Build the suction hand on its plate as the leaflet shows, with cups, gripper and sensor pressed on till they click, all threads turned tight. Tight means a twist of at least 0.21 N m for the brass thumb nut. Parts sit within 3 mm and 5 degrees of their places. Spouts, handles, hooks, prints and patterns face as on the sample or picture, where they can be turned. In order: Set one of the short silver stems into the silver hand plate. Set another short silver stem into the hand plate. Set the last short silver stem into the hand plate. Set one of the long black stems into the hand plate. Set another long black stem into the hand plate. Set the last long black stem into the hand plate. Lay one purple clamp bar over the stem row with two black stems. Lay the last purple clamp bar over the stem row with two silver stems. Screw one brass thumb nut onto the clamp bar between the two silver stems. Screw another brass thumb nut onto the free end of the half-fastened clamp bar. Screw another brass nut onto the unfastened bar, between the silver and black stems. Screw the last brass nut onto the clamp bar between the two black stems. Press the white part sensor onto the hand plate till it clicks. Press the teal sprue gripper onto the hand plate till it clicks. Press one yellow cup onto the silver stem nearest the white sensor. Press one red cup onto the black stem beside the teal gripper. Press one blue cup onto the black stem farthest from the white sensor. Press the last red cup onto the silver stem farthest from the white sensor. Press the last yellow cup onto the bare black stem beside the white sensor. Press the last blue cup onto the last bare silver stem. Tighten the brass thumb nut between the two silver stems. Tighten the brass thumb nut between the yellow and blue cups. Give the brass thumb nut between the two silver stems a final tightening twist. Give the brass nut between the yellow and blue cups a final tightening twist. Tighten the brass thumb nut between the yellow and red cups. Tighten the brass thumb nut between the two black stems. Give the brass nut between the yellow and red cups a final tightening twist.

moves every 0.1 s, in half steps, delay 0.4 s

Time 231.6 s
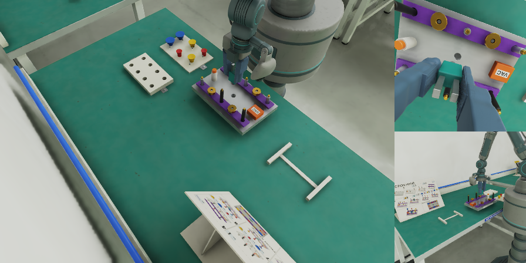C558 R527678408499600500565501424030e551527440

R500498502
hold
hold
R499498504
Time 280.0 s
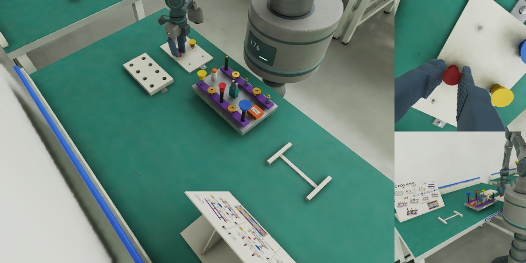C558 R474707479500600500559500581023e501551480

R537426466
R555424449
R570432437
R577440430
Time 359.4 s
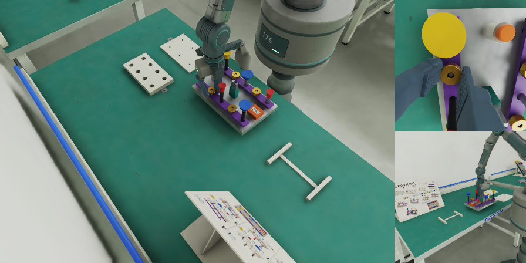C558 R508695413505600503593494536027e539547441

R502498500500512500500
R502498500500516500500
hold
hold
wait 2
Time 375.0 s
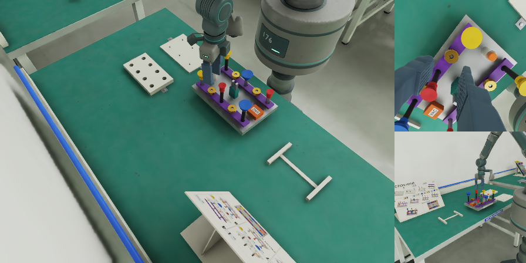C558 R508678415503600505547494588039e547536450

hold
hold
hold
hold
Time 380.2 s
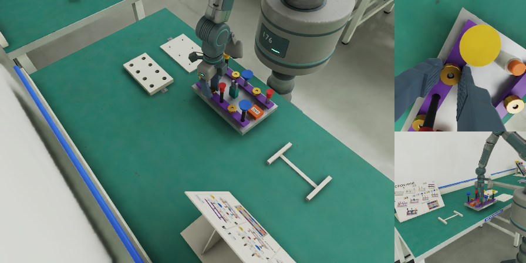C558 R507696414503600504562494579027e538547442

R503496504
hold
R503498504
hold
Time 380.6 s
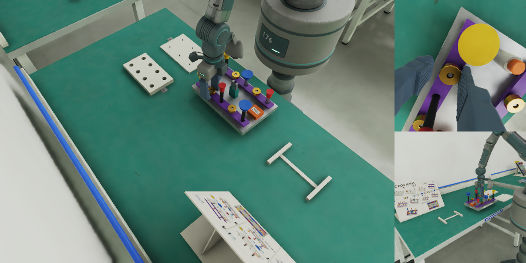C558 R507696414504600504563494578039e538547442

hold
hold
R500486502
R502470502
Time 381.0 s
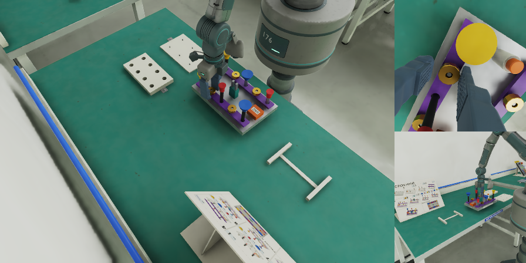C558 R508695415504600504563494578039e538546442

R505446505
R510426511500500500540
R519406519500500500540
R528396528500500500540
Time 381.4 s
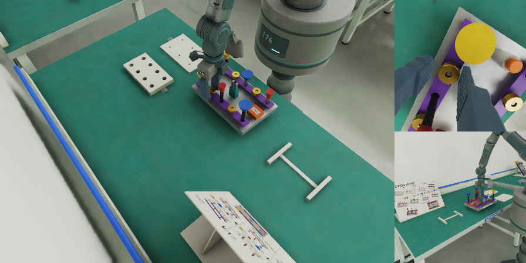C558 R508694415503600504563494578039e539546442

R536392535500500500539
R540396539
R538410537
R533426532
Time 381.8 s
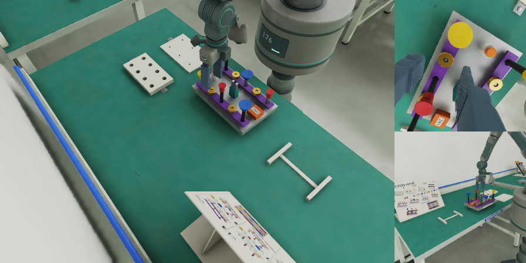C558 R510679417503600504563495578063e546537449

R524452525
R516472516
R509490509
hold
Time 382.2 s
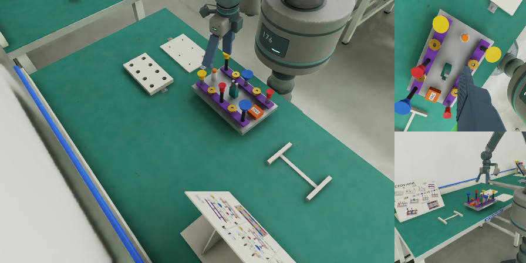C558 R518660424503600504563495578090e560524462

hold
hold
hold
hold
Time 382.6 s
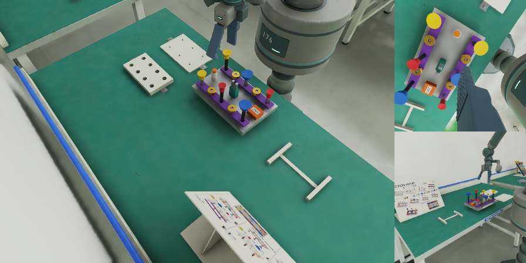C558 R521655427503600504563495578090e566520468

hold
hold
hold
hold
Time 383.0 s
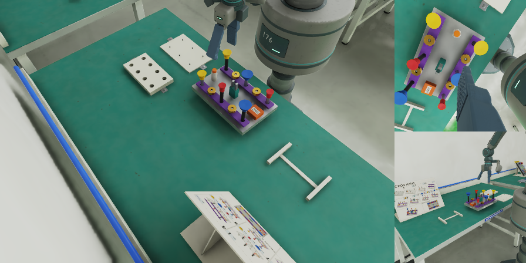C558 R521655427503600504563494578090e566520468

hold
hold
hold
hold
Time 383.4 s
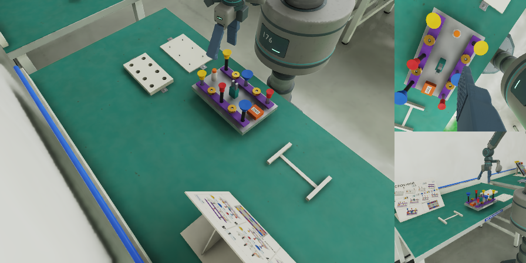C558 R520655427503600504563494578090e566520468

done
